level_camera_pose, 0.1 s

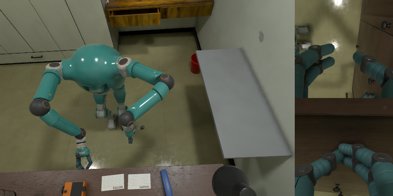R -451 1123 169, 13 49 -86, -99 0 -15, 0, tips 0 -7 144, 12 0 142, -12 2 146. L -140 965 336, -1 100 -1, 2 -1 -100, 28, tips 0 23 145, 12 -22 146, -12 -22 147. Base. Camera 1840, -4 85 53, 100 5 0
R387781292513549414401500485000t500500500i500500500m500500500 L465741334499600499502499400028t500500500i500500500m500500500 B500500500

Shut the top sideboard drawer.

R388779289513547413401500485000t500502500i500504503m500499500 Li500499500
